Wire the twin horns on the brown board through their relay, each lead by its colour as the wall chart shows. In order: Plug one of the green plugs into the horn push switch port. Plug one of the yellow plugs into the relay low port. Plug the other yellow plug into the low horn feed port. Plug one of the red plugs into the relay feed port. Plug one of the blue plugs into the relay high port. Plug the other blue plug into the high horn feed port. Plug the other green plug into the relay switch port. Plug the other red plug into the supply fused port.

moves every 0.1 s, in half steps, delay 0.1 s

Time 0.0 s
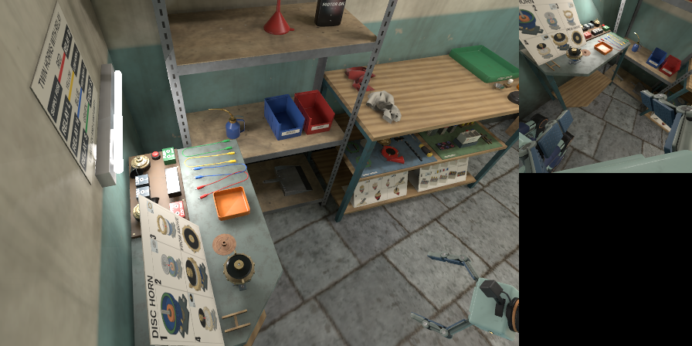C549 R602679327448566555539461584138e566614242

hold
R500496500
R500486500e500488500
R500474500e500472500
R500462500e500460500
R500454500e500458500
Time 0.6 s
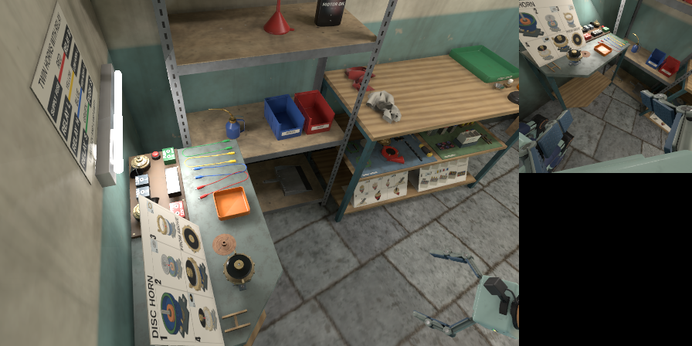C549 R602674327448566555539461584138e565609242

R500448500e498458499
R500454500e498458499
R500456500e500458500
R500456500e500458500
R500462500e500460500
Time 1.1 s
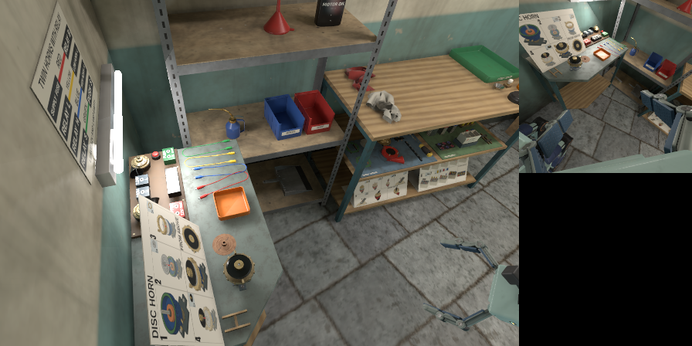C549 R602661327448566555539461584138e565598242

R500462500e500460500
R500462500e500460500
R500462500e500460500
R500460500e500460500
R500458500e500460500
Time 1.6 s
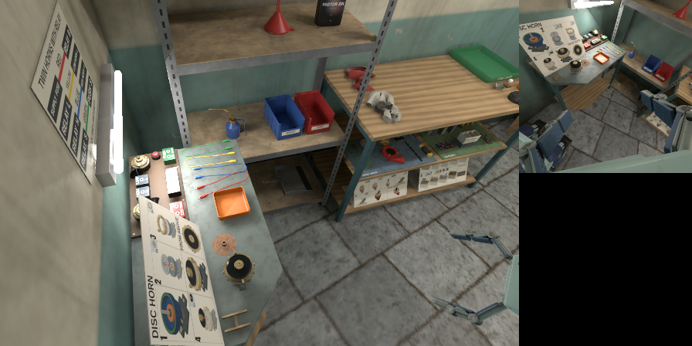C549 R602650327448566555539461584138e565587242

R500460500e500460500
R500462500e500460500
R500466500e502460501
R500474500e502460504
R500488500e501476503
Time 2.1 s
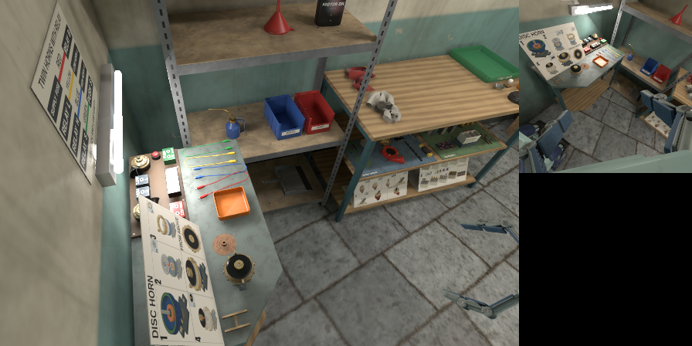C549 R602641327448566555539461584138e565576242

hold
hold
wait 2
R500498500
hold
B500498502
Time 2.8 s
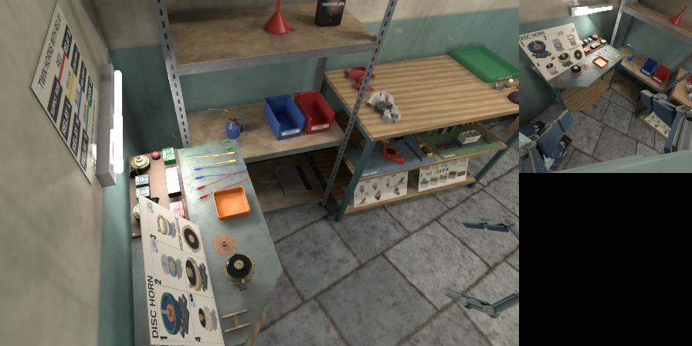C549 R602640327448566555539461584138e566575242

B501495505
B501493507
B502492509
B502490511
B502488513
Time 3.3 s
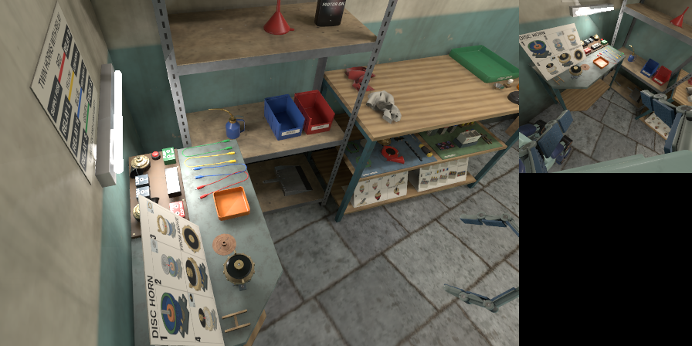C549 R602640330447566553536461585138e568575245

B502486515
B503484517
B504482519
B504481520
B504479522
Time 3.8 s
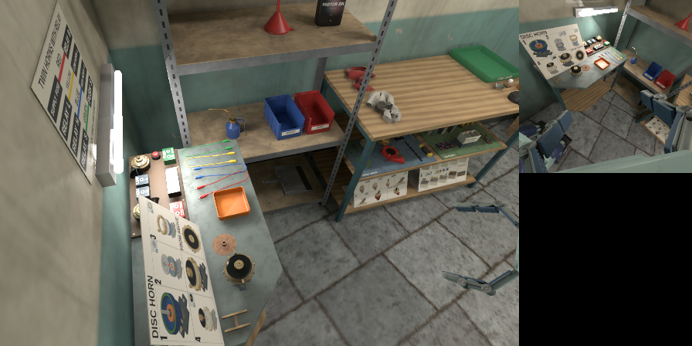C549 R603640338443566550531461587138e575575251

B504477524
B504475526
B505474528
B506472529
B506471531
